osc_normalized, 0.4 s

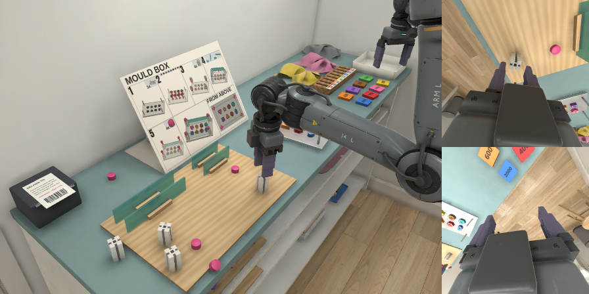R 619 -169 197, 0 0 -100, 0 -100 0, 94. L 265 406 88, 0 0 -100, 99 10 0, 40. Base. Camera -431 673 655, 81 -18 -57, -21 -98 1

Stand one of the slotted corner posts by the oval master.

[0.000, 0.000, 0.000, 0.000, 0.000, 0.000, -1.00, 0.001, 0.002, -0.221, 0.000, 0.000, 0.000, 0.14, 0.000, 0.000, 0.000]
